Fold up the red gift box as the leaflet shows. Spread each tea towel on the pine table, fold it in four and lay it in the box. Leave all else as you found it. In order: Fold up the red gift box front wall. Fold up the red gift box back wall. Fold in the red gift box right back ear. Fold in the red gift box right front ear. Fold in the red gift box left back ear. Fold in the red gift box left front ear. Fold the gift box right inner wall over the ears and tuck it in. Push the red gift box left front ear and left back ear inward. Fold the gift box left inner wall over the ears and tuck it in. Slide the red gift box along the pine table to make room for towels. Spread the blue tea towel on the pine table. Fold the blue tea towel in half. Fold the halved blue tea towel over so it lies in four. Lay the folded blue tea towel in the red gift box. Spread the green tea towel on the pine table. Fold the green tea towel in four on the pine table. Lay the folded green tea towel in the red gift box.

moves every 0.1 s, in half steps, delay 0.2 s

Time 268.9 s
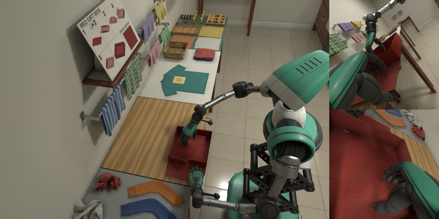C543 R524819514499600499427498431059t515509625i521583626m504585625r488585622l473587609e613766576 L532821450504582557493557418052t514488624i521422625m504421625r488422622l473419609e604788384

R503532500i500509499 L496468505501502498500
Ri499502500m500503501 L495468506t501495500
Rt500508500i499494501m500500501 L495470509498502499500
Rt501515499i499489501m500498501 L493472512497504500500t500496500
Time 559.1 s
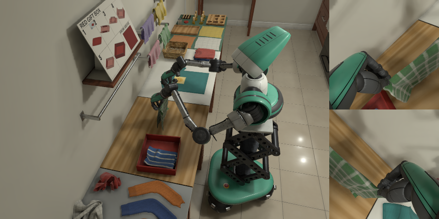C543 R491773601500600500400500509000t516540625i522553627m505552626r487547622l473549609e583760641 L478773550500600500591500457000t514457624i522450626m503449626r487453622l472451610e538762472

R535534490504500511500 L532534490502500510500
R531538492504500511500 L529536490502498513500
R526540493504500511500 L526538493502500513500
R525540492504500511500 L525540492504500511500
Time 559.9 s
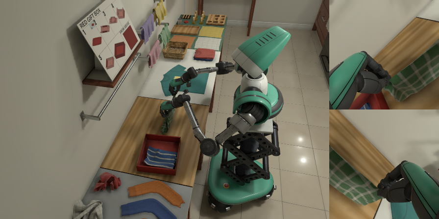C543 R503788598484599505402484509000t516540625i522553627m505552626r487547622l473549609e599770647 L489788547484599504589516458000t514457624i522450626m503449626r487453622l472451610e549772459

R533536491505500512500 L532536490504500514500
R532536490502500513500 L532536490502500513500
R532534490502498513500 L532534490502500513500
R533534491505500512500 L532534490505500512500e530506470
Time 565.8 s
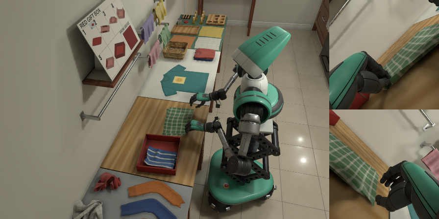C543 R537807589452586515414450508029t515525624i521569625m504568626r488569622l472571609e631778651 L524817538444581515573557462000t514457624i522450626m503449626r487453622l472451610e582780437

R471484510496508486500
R467486511494508485500e458502494
R464486512494508485500
R463488513496506486500
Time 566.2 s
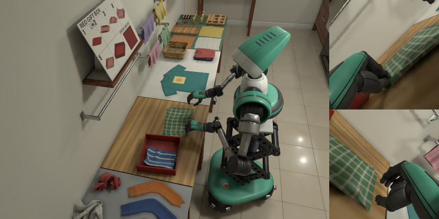C543 R532804590462591514409460514029t515525624i521569625m504568626r488569622l472571609e623779649 L524817538444581515573557462000t514457624i522450625m503449626r487453622l472451610e582780437

R463490513496506486500
R464494512496508486500
R464496512496508486500
R464500512496510486500
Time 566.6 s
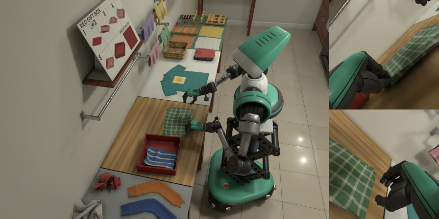C543 R525802593473595513406471520029t515525624i521569625m504568626r488569622l472571609e615780646 L524817538444581515573557462000t514457624i522450625m503449626r487453622l472451610e582780437

R464504512499510486500
R463510510499510486500
R461512512498510487500
R460516513498510487500
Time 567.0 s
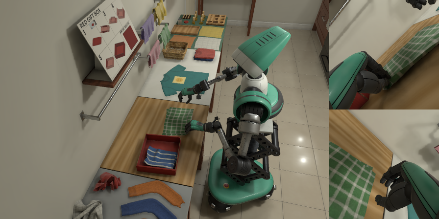C543 R518803595484598512405481527029t515525624i521569625m504568626r488569622l472571609e607781642 L524817538444581515573557462000t514457624i522450625m503449626r487453622l472451610e582780437

R460520513498510487500
R457524514498510487500
R460524513498508487500e464492480
R464524512499508489500
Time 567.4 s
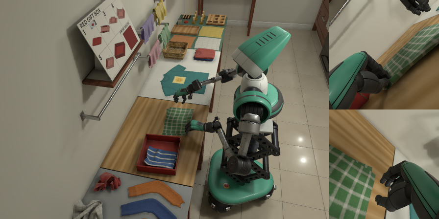C543 R509807597495599511406492534029t515525624i521569625m504568626r488569622l472571609e599782636 L524817538444581515573557462000t514457624i522450625m503449626r487453622l472451610e582780437

R470520511499506492500
R476518506500506494500
R485510506500504497500
R493504502 L500498500
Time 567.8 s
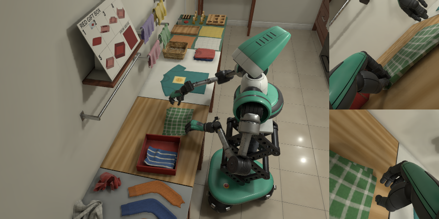C543 R502812600504599510408500539029t515525624i521569625m504568626r488569622l472571609e593780633 L524818538444581515573557462000t514457624i522450625m503449626r487453622l472451610e582780438

hold
hold
hold
R502508501500494500500
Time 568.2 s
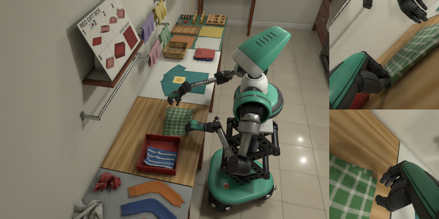C543 R501813600505599510408500540029t515525624i521569625m504568626r488569622l472571609e592780632 L524817538444581515573557462000t514457624i522450625m503449626r487453622l472451610e582780437

R500516503500490500500
R499522504500488500500
R499522504500488500500
R500520503500486500500
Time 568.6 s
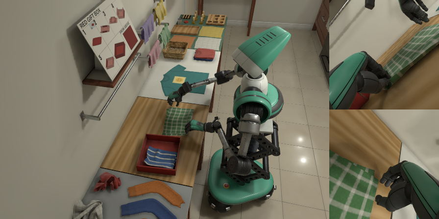C543 R501816600504599510406500535029t515525624i521569625m504568626r488569622l472571609e594781633 L524817538444581515573557462000t514457624i522450625m503449626r487453622l472451610e582780437

R500518503500488500500
R500512503500492500500
hold
hold
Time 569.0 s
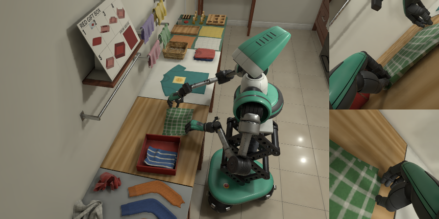C543 R501820601504599511404501527029t515525624i521569625m504568626r488569622l472571609e596781634 L524817538444581515573557462000t514457624i522450625m503449626r487453622l472451610e582780437

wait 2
R500500500
R500502500
hold
R500502500
hold
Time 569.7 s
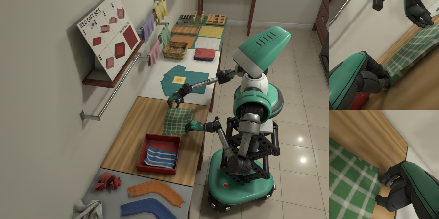C543 R501820601503599511404500527029t515525624i521569625m504568626r488569622l472571609e596781634 L524817538444581515573557462000t514457624i522450625m503449626r487453622l472451610e582780437

R502502501
hold
hold
R500502500
hold
hold
Ri500500501
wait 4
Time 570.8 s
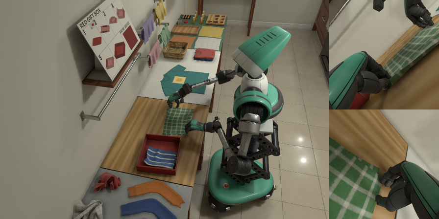C543 R501820601503599511404500527028t515525624i521568626m504568626r488569622l472571609e596781634 L524817538444581515573557462000t514457624i522450625m503449626r487453622l472451610e582780437

R498504499
R496502499498498499500
R493502499498496499500i500501500
R491502498
R491502498500496500500
R490502499i500503500
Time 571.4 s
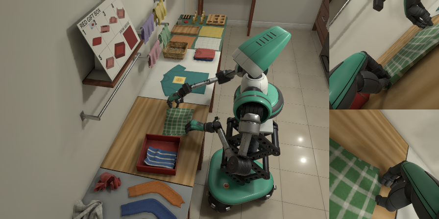C543 R500820601503599510403501525027t515525624i521566625m504568626r488569622l472571609e595781634 L524817538444581515573557462000t514457624i522450625m503449626r487453622l472451610e582780437

R490502499500496500500
R493502499i501504501
R494500500i501504501
hold
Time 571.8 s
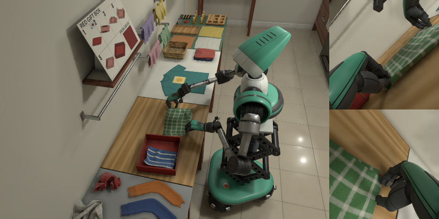C543 R498820601503599510403501523028t515525624i521567625m504568626r488569622l472571609e594781634 L524817538444581515573557462000t514457624i522450625m503449626r487453622l472451610e582780437

R497502500
hold
hold
hold
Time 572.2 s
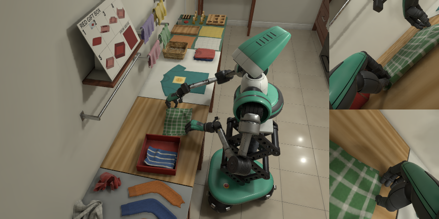C543 R497820601503599510403500523028t515525624i521568625m504568626r488569622l472571609e594781634 L524817538444581515573557462000t514457624i522450625m503449626r487453622l472451610e582780437

R498502499500498500500
R496502499
R493502499500498500500
R493502499500496500500i500503501
R491502498
R491502498500496500500
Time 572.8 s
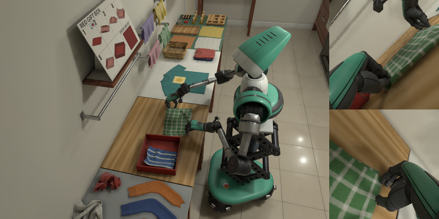C543 R496820601502599510402500521028t515525624i521568625m504568626r488569622l472571609e594780633 L524817538444581515573557462000t514457624i522450625m503449626r487453622l472451610e582780437

R490502499
R490502499500496500500
R490502499i500504500
hold
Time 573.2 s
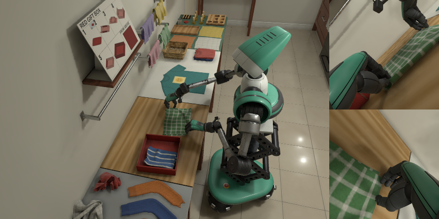C543 R495820600502599510402500519028t515525624i521568626m504568626r488569622l472571609e593780633 L524817538444581515573557462000t514457624i522450625m503449626r487453622l472451610e582780437

R497502500
hold
Ri500503501
hold
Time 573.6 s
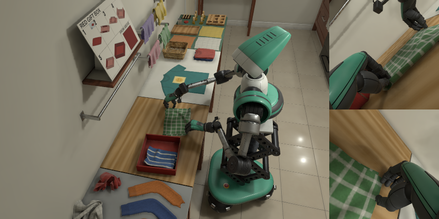C543 R494820600502599510402500518029t515525624i521569625m504568626r488569622l472571609e592780632 L524817538444581515573557462000t514457624i522450625m503449626r487453622l472451610e582780437

Ri500502501
hold
Lt507459475
Lt506466481i497519490m502509494r500496500l499497500
Ri500502500 Lt503490495i499502497m501496498r500488501l498487501
Lt501514500i499485500m501488498r499481500l499480501
Lt501521501i499482501m500483500r500481500l501480500
Lt502524501i499481499m500484500
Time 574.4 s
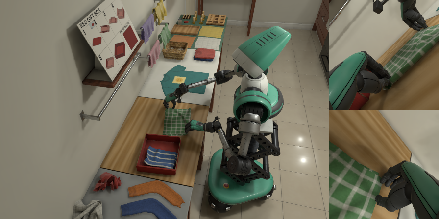C543 R494820600502599510402500518029t515525624i521569625m504568626r488569622l472571609e592780632 L524817538444581515573557462000t514456623i522447626m504445625r487446622l471444610e582780437

Ri501501501 Lt500513501i500490500m500491501r501493500l501494499
Lt500503500i500497499m500498500l500498499
Li500501500
Ri500501500
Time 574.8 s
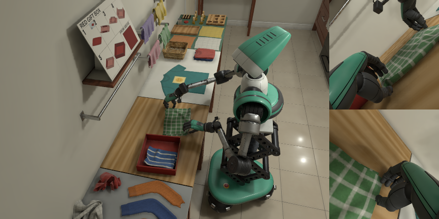C543 R493820600502599510402500518029t515525624i521569626m504568626r488569622l472571609e592780632 L524817538444581515573557462034t515477624i521428625m504429625r488430622l472428610e582780437

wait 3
R500486500 L503488500500500497500
R499466502 L507472498498500493500e485486493
R500450503500494500500i500499500 L507462495494500485500e478480492
R502450501498488499500 L502462494491502477500e474480494
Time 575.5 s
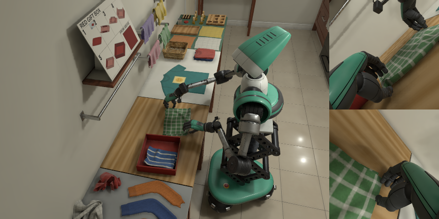C543 R493818600502599510402500518029t515525624i521569626m504568626r488569622l472571609e592779633 L524816538445582514574556462032t515477624i521430625m504430625r488429622l472427609e581779437

R500454503498480499500 L496464499489510473500
R498464499498472499500 L486466501487518476500
R497474497497468497500 L478470505485522477500
R498480496497468497500 L474474507485522477500
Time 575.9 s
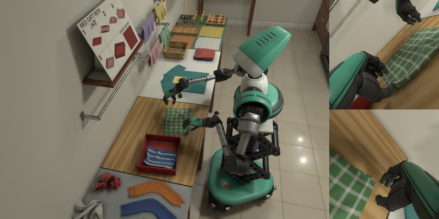C543 R494808601501599510400500507028t515525624i521568626m504568626r488569622l472571609e591776636 L525809537460591511580541455032t515477624i521430625m504430625r488429622l472427609e575774435

R498482496496468499500 L474480507487524476500
R498484496496468499500 L476482506488526477500
R498486496498466499500 L479484506488528480500
R498486493498466499500 L484486507491530482500
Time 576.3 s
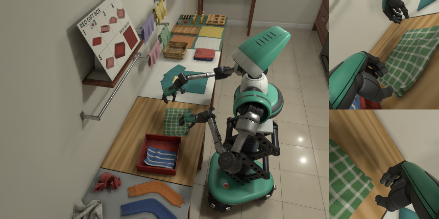C543 R493804600500600508401501483028t515525624i521568626m504568626r488569622l472571609e591773639 L520804538477597506576522439032t515477624i521430625m504430625r488429622l472427609e566768436

R498488490497468497500 L488490508493530484500
R498490490497468497500 L489490509493530484500
R498490490498470499500 L491492511494530485500
R499494492498474499500 L493494512495526488500
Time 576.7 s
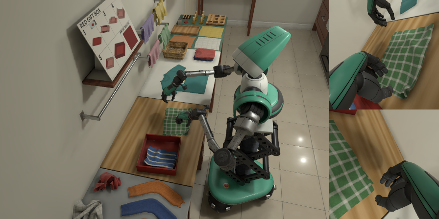C543 R493802598499600507408502460028t515525624i521568626m504568626r488569622l472571609e590771640 L517802540490599503562509422032t515477624i521430625m504430625r488429622l472427609e560764438

R499496492497478500500 L495496509495520490500
R500496494497484500500 L498498506496516492500
R500498497498490499500 L499498504500510494500
hold
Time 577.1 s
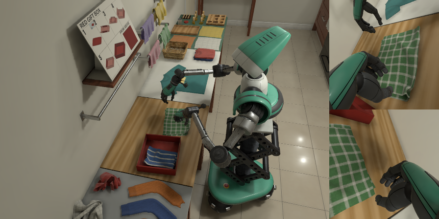C543 R492801596498600505417502444028t515525624i521568626m504568626r488569622l472571609e588770639 L516801541499600500548500412032t515477624i521430625m504430625r488429622l472427609e556763441

R501500498 L500500500500500500500
hold
hold
hold
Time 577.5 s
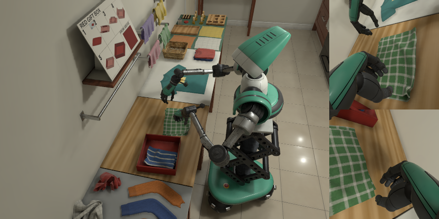C543 R492800596499600505419502441028t515525624i521568626m504568626r488569622l472571609e588770639 L516801542500600500545500411032t515477624i521430625m504430625r488429622l472427609e556763442

R498500493500494500500t500497500i500504500m500504500r500504500l500504500 L500498506500504500500t500504500i500496500m500496500r500496500l500496500
R496500483498486499500t500492500i500508500m500508500r500508500l500508500 L502498513500510500500t500506500i500494500m500494500r500494500l500494500
R495500472498476499500 L503500518500516500500
R493500465496472499500t500495500 L505502522500518500500
R493500462496468499500 L505502525500520500500
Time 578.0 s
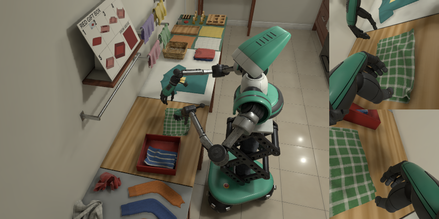C543 R492801592499600504425502434041t515519624i521575626m504575626r488575622l472577609e586769637 L516801544500600500540499408042t515481624i521425625m504425625r488424622l472422609e554764444

R492500459497466497500 L507502529500522500500
R494500458497466497500 L508502531500522500500
R495502456496466499500 L507502532500522500500
R495504456496466499500 L505504531500522500500
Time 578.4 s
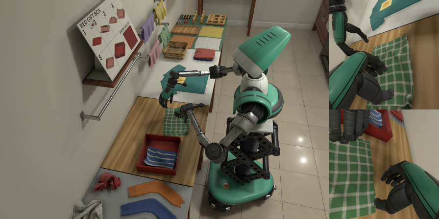C543 R490801584500600502443501418044t515518624i521576626m504576626r488577622l472579609e580768631 L518801550500600499525499403043t515482624i521424625m504424625r488423622l472421609e551766449

R492506457497464497500 L507508532500522500500
R493514455498464499500 L507514532500522500500
R495522456500466500500 L507520532501522498500
R497532461500470500500 L507530529501520498500
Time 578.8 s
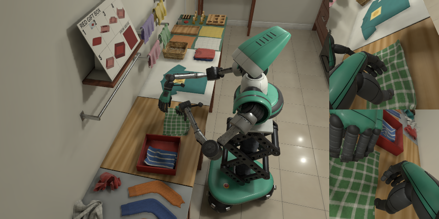C543 R489803574500600500466500406044t515518624i521576626m504576626r488577622l472579609e573765623 L519803557500600499509499400043t515482624i521424625m504424625r488423622l472421609e548768456

R498536465500474500500 L507536526502518501500
R499534473499478502500 L506536521502514501500
R498524480499484502500 L506528515500510500500
R499512489500492500500 L502514510
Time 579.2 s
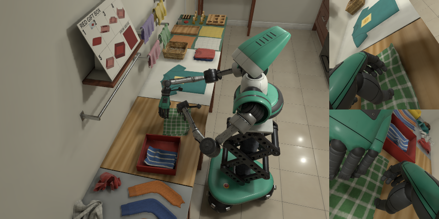C543 R489810567500600500486500401044t515518624i521576626m504576626r488577622l472579609e569764614 L520810562500600499495499400043t515482624i521424625m504424625r488423622l472421609e547771461

hold
hold
hold
hold
R501510498 L501508498
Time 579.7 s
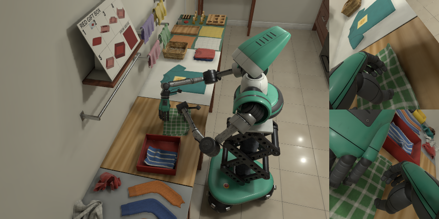C543 R488812565500600500489500401044t515518624i521576626m504576626r488577622l472579609e568763612 L520812564501600499493499400043t515482624i521424625m504424625r488423622l472421609e547771463

R500518497 L503518500
R500522497 L502522501
R500520497 L502522501
R501520496 L503522500
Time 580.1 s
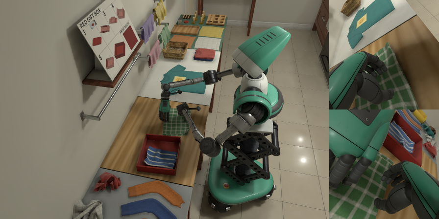C543 R488815565500600500489500401044t515518624i521576626m504576626r488577622l472579609e568764611 L520815564501600499494499400043t515482624i521424625m504424625r488423622l472421609e548772463

R501520496 L504520501
L502512501
R500504500
R500500500
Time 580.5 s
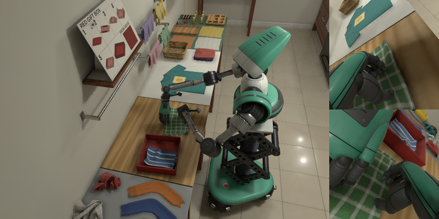C543 R488819564500600500489500401044t515518624i521576626m504576626r488577622l472579609e568765609 L521819564501600499493499400043t515482624i521424625m504424625r488423622l472421609e549774463

hold
hold
R500502500 L500502500
R500504500 L500504500
R500506500 L502506501
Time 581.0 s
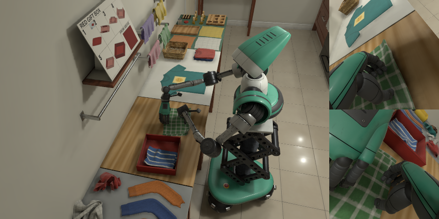C543 R488819564500600500489500401044t515518624i521576626m504576626r488577622l472579609e568765609 L521819564501600499494499400043t515482624i521424625m504424625r488423622l472421609e549774463

R502506501 L501506498
R503506500 L501506498
R502506501 L500506500
R500506500 L500508500
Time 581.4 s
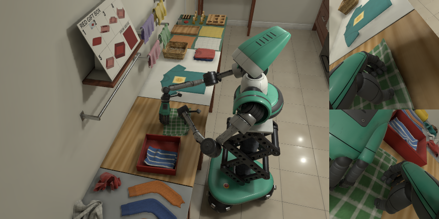C543 R488820564500600500489500401044t515518624i521576626m504576625r488577622l472579609e568765609 L521820564501600499494500400043t515482624i521424625m504424625r488423622l472421609e549774463

L500508500
Rm499500500
hold
R502506501 Li500499501m499499501
hold
Rm500501501
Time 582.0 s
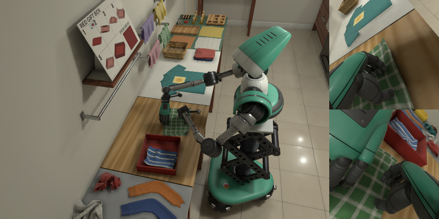C543 R489820564500600499489499401044t515517624i521576626m504576625r488577622l472579609e568765608 L521821564500600500494500400043t515483624i521425625m504425625r488423622l472421609e549774463

R499508502
L498506499
Li500498500m500498500
Ri500501500m500502501
L500506500t500499500i500498500
Lm500498501
Rt500501500
